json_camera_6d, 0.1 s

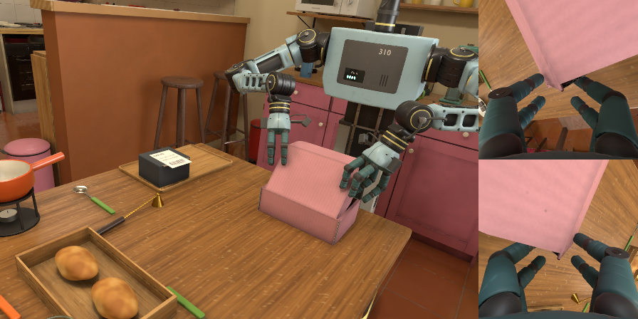R 110 3 989, -4 100 -3, -15 -4 -99, 39, tips 19 -27 131, 19 28 131, -19 27 131, -19 -27 131. L 291 78 862, -51 81 30, 78 30 54, 37, tips 19 27 131, 19 -27 131, -19 -27 131, -19 27 131. Base. Camera 521, 10 -91 -39
{"right": {"position": [0.110, 0.003, 0.989], "rotation": [0.988, 0.034, -0.148, -0.147, -0.037, -0.988], "gripper": 0.039, "thumb": [0.019, -0.027, 0.131], "index": [0.019, 0.028, 0.131], "middle": [-0.019, 0.027, 0.131], "ring": [-0.019, -0.027, 0.131]}, "left": {"position": [0.291, 0.078, 0.862], "rotation": [-0.350, -0.512, 0.784, 0.785, 0.297, 0.544], "gripper": 0.037, "thumb": [0.019, 0.027, 0.131], "index": [0.019, -0.027, 0.131], "middle": [-0.019, -0.027, 0.131], "ring": [-0.019, 0.027, 0.131]}, "base": [0.000, 0.000, 0.000]}

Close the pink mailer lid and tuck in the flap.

{"right": {"position": [0.116, 0.010, 0.996], "rotation": [0.997, 0.074, -0.032, -0.025, -0.090, -0.996], "gripper": 0.038, "thumb": [0.019, -0.027, 0.131], "index": [0.019, 0.027, 0.131], "middle": [-0.019, 0.027, 0.131], "ring": [-0.019, -0.027, 0.131]}, "left": {"position": [0.291, 0.082, 0.872], "rotation": [-0.271, -0.451, 0.850, 0.782, 0.411, 0.468], "gripper": 0.038, "thumb": [0.018, 0.027, 0.131], "index": [0.019, -0.027, 0.131], "middle": [-0.019, -0.027, 0.131], "ring": [-0.019, 0.027, 0.131]}, "base": [0.000, 0.000, 0.000]}
